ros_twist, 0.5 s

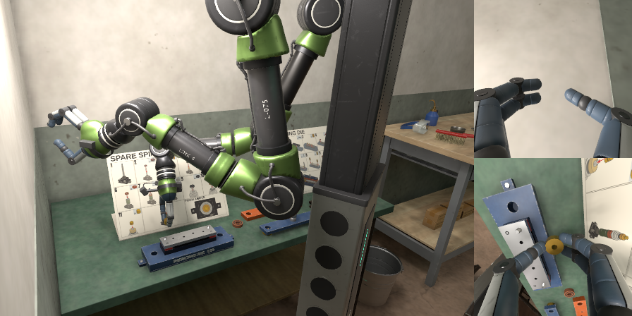R 423 69 877, 1 0 -100, 78 -63 1, 19, tips 0 -18 145, 12 18 147, -12 18 147. L 512 357 1235, 96 29 4, 4 1 -100, 32, tips 0 25 129, 12 -24 131, -12 -24 131. Base. Camera -243 798 1489, 46 -81 -37, -86 -51 4

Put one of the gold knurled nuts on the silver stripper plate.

right_twist: {linear: {x: -0.055, y: 0.084, z: -0.002}, angular: {x: 0.01, y: 0.00, z: 0.64}}
right_gripper: {position: 0.004}
right_thumb: {thumb_x: 0.000, thumb_y: 0.000, thumb_z: 0.000}
right_index: {index_x: 0.000, index_y: 0.000, index_z: 0.000}
right_middle: {middle_x: 0.000, middle_y: 0.000, middle_z: 0.000}
left_twist: {linear: {x: 0.000, y: 0.001, z: 0.000}, angular: {x: 0.00, y: 0.00, z: 0.00}}
left_gripper: {position: 0.032}
left_thumb: {thumb_x: 0.000, thumb_y: 0.000, thumb_z: 0.000}
left_index: {index_x: 0.000, index_y: 0.000, index_z: 0.000}
left_middle: {middle_x: 0.000, middle_y: 0.000, middle_z: 0.000}
cmd_vel: {linear: {x: 0.000, y: 0.000}, angular: {z: 0.000}}
